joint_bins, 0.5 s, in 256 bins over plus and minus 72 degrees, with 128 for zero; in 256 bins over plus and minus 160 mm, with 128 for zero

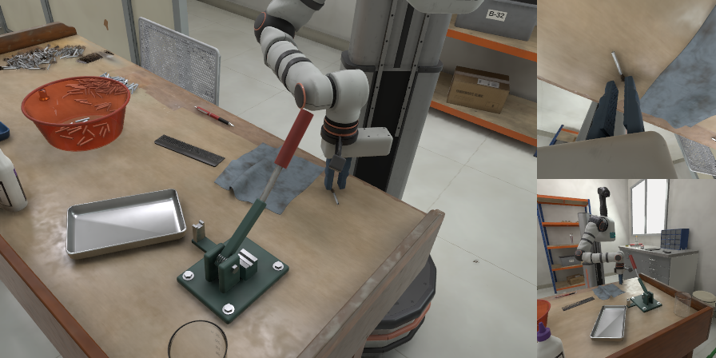R joints -22 35 118 -148 92 10, 255 -207 21, 0 1 -100, 8 -100 -1, 16. Torso joints 780. Camera 946 -400 578, -78 7 -62, 6 100 4

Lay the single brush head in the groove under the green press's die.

128 125 126 125 127 126 43 128
